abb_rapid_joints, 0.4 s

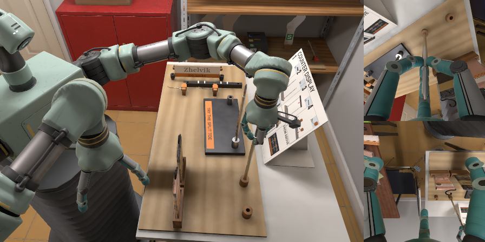R joints 113 21 -74 107 -111 134 133, 379 -57 1170, 0 0 -100, 0 100 0, 142, tips 0 -82 147, 71 41 147, -71 41 147. L joints 109 39 -99 68 -119 121 -73, 588 321 1072, 0 0 -100, 50 -87 0, 6, tips 0 12 146, 9 -5 146, -9 -6 146. Torso joints 349. Base. Camera 717 -245 1730, -39 56 -73, 83 56 -2
T_ROB_R: MoveAbsJ [113.3,21.4,-73.8,106.9,-110.8,134.0,133.1], vmax, fine, tool0;
T_ROB_R: g_MoveTo 142.1;
T_ROB_R: Set_thumb [0.0,-81.8,146.7];
T_ROB_R: Set_index [70.7,40.8,146.7];
T_ROB_R: Set_middle [-70.7,40.8,146.7];
T_ROB_L: MoveAbsJ [109.0,39.3,-99.4,68.1,-119.1,121.0,-73.0], vmax, fine, tool0;
T_ROB_L: g_MoveTo 6.2;
T_ROB_L: Set_thumb [0.0,12.1,145.5];
T_ROB_L: Set_index [9.0,-4.6,145.7];
T_ROB_L: Set_middle [-9.5,-5.5,145.7];
Set_torso [349.4];
Set_base [0.0,0.0,0.0];

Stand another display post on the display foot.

T_ROB_R: MoveAbsJ [113.3,21.4,-73.8,107.0,-110.8,134.0,133.1], vmax, fine, tool0;
T_ROB_L: MoveAbsJ [112.8,37.9,-101.2,65.2,-118.8,124.3,-76.3], vmax, fine, tool0;
T_ROB_L: g_MoveTo 0.0;
T_ROB_L: Set_thumb [0.0,-0.1,138.7];
T_ROB_L: Set_index [-7.2,4.7,134.9];
T_ROB_L: Set_middle [6.5,3.5,135.7];
Set_base [0.2,-0.2,0.0];
